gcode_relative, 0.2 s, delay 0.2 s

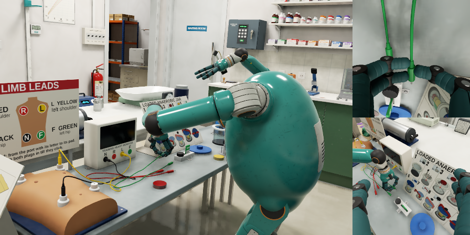R 388 -236 418, 70 51 -50, 59 -81 0, 126, tips 0 -75 146, 12 74 147, -12 74 147. L 467 -9 38, -12 -21 -97, 99 -10 -10, 5, tips 0 12 129, 12 -10 130, -12 -10 131. Base. Camera -239 1319 558, 43 -88 -21, -89 -45 6

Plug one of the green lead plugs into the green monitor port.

T2 G91 G1 X5.3 Y6.9 Z4.1 A0.3 B-0.4 C7.9 S0.0
T2 M100 (thumb) 0.0 -1.1 -0.9
T2 M100 (index) 0.0 1.3 -0.6
T2 M100 (middle) 0.0 1.1 -0.8
